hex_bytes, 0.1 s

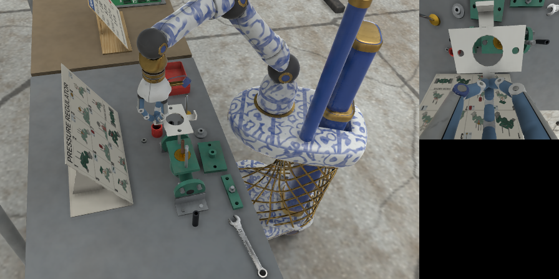R -105 800 772, 0 100 -1, -24 -1 -97, 1, tips 0 -7 147, 6 2 146, -10 6 147. Base. Camera 1063, 5 76 65, 100 -7 0

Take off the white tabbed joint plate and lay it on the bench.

72B736813800800800EB1800800800800800800800800800800800800
